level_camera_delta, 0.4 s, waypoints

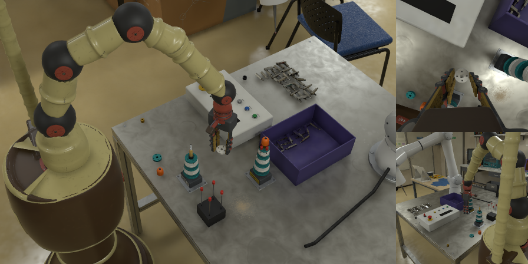R 78 1404 1184, 1 100 0, 86 0 -51, 38. Base. Camera 1498, 0 74 67, 100 1 0

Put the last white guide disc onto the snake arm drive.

R431372449500533500495
